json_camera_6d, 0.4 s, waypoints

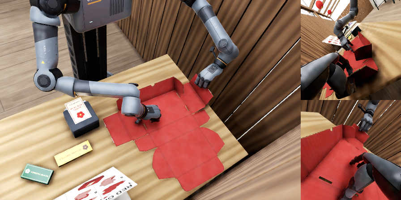R -3 88 1181, -9 51 85, 93 -26 25, 73, tips 16 -17 118, 28 99 125, 6 44 75, -13 40 67. L 252 -69 1245, -19 69 70, 73 -37 57, 0, tips 18 -29 109, 24 -44 106, 6 -44 67, -13 -40 59. Base. Camera 1055, 14 -52 -84
{"right": {"position": [-0.003, 0.088, 1.181], "rotation": [-0.356, -0.815, 0.456, 0.931, -0.265, 0.253], "gripper": 0.073, "thumb": [0.016, -0.017, 0.118], "index": [0.028, 0.099, 0.125], "middle": [0.006, 0.044, 0.075], "ring": [-0.013, 0.040, 0.067]}, "left": {"position": [0.252, -0.069, 1.245], "rotation": [-0.651, -0.621, 0.437, 0.735, -0.371, 0.568], "gripper": 0.000, "thumb": [0.018, -0.029, 0.109], "index": [0.024, -0.044, 0.106], "middle": [0.006, -0.044, 0.067], "ring": [-0.013, -0.040, 0.059]}, "base": [0.000, 0.000, 0.000]}

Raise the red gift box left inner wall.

{"right": {"position": [-0.013, 0.099, 1.199], "rotation": [-0.361, -0.819, 0.446, 0.924, -0.250, 0.288], "gripper": 0.058, "thumb": [0.017, -0.017, 0.119], "index": [0.028, 0.090, 0.127], "middle": [0.006, 0.044, 0.075], "ring": [-0.013, 0.040, 0.068]}, "left": {"position": [0.226, -0.066, 1.212], "rotation": [-0.638, -0.626, 0.449, 0.768, -0.476, 0.428], "gripper": 0.000, "thumb": [0.020, -0.045, 0.100], "index": [0.023, -0.032, 0.096], "middle": [0.006, -0.045, 0.064], "ring": [-0.013, -0.042, 0.057]}, "base": [0.000, 0.000, 0.000]}
